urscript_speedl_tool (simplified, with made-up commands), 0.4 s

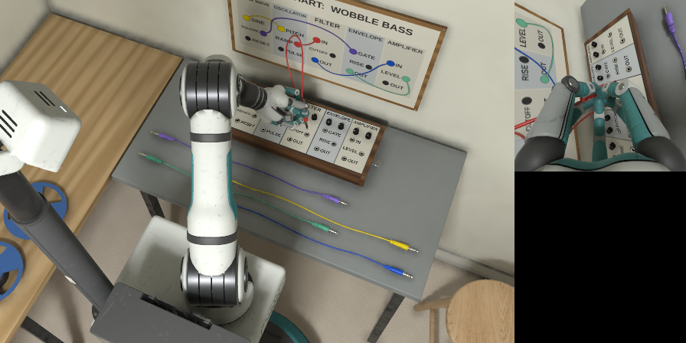R 78 1367 918, 73 68 13, -68 69 25, 7, tips 0 -17 145, 6 -5 139, 6 7 141, -6 5 139, -17 -2 144. Base. Camera 2347, -3 88 48, 100 3 0

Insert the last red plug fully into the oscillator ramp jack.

speedl(in_tool([-0.048, 0.158, -0.027, -0.24, -0.29, 0.82]), a=5)
rq_move(255)
set_thumb([-0.003, 0.009, -0.007])
set_index([-0.015, 0.004, -0.010])
set_middle([-0.007, -0.010, -0.010])
set_ring([0.009, -0.012, -0.010])
set_little([0.015, 0.001, -0.012])
set_base([0.000, 0.000, 0.000])
